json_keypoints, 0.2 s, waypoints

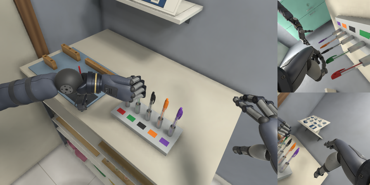R 537 -258 240, 54 49 -68, 51 45 73, 96, tips 15 -12 123, 21 106 124, 4 106 125, -13 107 122, -28 104 102. L 550 27 179, 98 -14 -16, 14 99 0, 0, tips 18 -38 106, 19 -51 108, 7 -44 70, -9 -41 62, -21 -40 56. Base. Camera 214 -182 553, 58 38 -72, 61 -79 8
{"right": {"points": [471.4, -316.3, 321.9, 507.1, -284.0, 197.6, 566.3, -231.5, 282.4], "thumb": [15.0, -12.1, 123.1], "index": [21.1, 105.7, 124.2], "middle": [4.0, 106.4, 125.3], "ring": [-12.5, 106.7, 121.6], "little": [-28.2, 104.4, 102.2]}, "left": {"points": [433.2, 44.2, 197.9, 551.9, 37.0, 179.0, 549.0, 17.3, 179.1], "thumb": [17.6, -38.0, 106.1], "index": [19.4, -51.0, 108.1], "middle": [6.7, -44.0, 69.7], "ring": [-9.5, -40.6, 62.3], "little": [-21.3, -39.5, 56.2]}, "base": [0.0, 0.0, 0.000]}

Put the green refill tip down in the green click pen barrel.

{"right": {"points": [471.3, -316.6, 321.4, 507.4, -283.9, 197.3, 566.3, -231.7, 282.6], "thumb": [14.9, -12.0, 123.1], "index": [21.1, 105.6, 124.2], "middle": [3.9, 106.3, 125.3], "ring": [-12.6, 106.7, 121.6], "little": [-28.2, 104.3, 102.2]}, "left": {"points": [433.3, 43.9, 198.3, 552.5, 39.5, 179.5, 548.8, 14.3, 179.6], "thumb": [17.5, -30.2, 107.2], "index": [18.5, -61.9, 108.0], "middle": [6.7, -44.0, 71.7], "ring": [-9.5, -40.6, 64.2], "little": [-21.3, -39.5, 58.2]}, "base": [-0.2, 0.1, 0.000]}
